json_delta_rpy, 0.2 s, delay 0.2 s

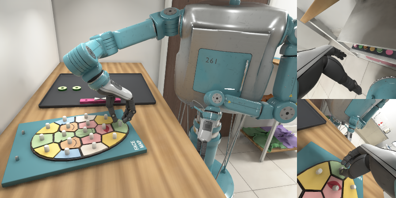R 474 -296 853, 1 0 -100, -51 86 0, 14, tips 14 32 125, 24 60 126, 7 62 126. L 267 -21 654, -14 0 -99, -99 0 14, 96, tips 15 12 123, 21 -106 124, 4 -106 125. Base. Camera 975 -53 1181, -87 -26 -42, -31 95 6

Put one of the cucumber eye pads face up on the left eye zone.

{"right": {"position": {"x": -25.5, "y": -36.5, "z": 4.2}, "rotation": {"roll": 0.2, "pitch": 0.3, "yaw": -3.1}, "grip": 0.28, "thumb": {"thumb_x": -0.1, "thumb_y": -7.5, "thumb_z": 0.0}, "index": {"index_x": -0.3, "index_y": 6.5, "index_z": -0.5}, "middle": {"middle_x": 0.0, "middle_y": 7.6, "middle_z": -0.1}}}
